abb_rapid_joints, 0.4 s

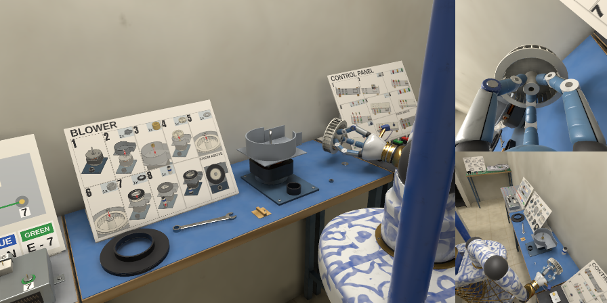R joints 55 60 10 111 99 87 7, 550 -166 916, 86 49 13, 12 4 -99, 18, tips 0 -16 146, 14 9 146, -16 9 146. Torso joints 496. Base. Camera -359 518 1351, 88 -28 -39, -33 -94 -7
MoveAbsJ [55.2,60.0,9.9,110.9,99.5,87.3,6.7], vmax, fine, tool0;
g_MoveTo 18.1;
Set_thumb [0.0,-16.0,146.0];
Set_index [14.4,9.0,145.6];
Set_middle [-15.8,9.0,146.1];
Set_torso [496.4];
Set_base [0.0,0.0,0.0];

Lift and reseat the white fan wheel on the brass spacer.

MoveAbsJ [50.4,43.0,4.7,117.0,97.5,73.4,3.2], vmax, fine, tool0;
g_MoveTo 3.2;
Set_thumb [-1.0,3.1,136.0];
Set_index [-8.7,-3.1,131.5];
Set_middle [11.1,-6.9,126.2];
Set_base [0.1,0.1,0.0];
